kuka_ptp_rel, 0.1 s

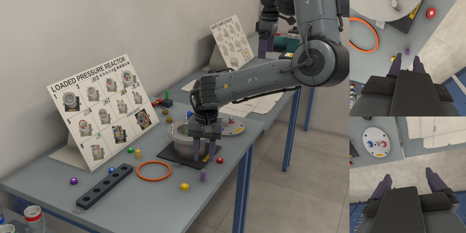R joints -40 12 -7 138 31 -98 -18, 200 -270 1100, 0 0 -100, 0 -100 0, 94. L joints -27 22 -9 101 -36 -65 -21, 218 262 906, 0 0 -100, -96 -29 0, 34. Torso joints 726. Base. Camera -163 1182 1510, 42 -80 -43, -88 -47 1

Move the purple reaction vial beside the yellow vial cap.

R: PTP_REL {A1 0.05, A2 0.00, A3 0.01, A4 -0.01, A5 -0.01, A6 -0.03, A7 0.00}
L: PTP_REL {A1 0.44, A2 0.17, A3 -0.40, A4 -0.91, A5 0.23, A6 0.59, A7 -0.50}
